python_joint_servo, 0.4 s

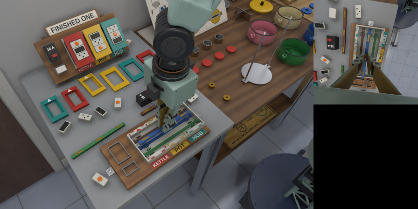R joints 42 41 119 0 20 -41, 532 -445 74, 1 -1 -100, 1 100 -1, 10. Torso joints 146. Base. Camera 829 -112 747, -38 -48 -79, -80 61 1
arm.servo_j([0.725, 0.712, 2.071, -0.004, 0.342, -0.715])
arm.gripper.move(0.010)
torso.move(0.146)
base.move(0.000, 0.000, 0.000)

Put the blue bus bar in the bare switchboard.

arm.servo_j([0.725, 0.731, 2.070, -0.004, 0.341, -0.716])
arm.gripper.move(0.000)
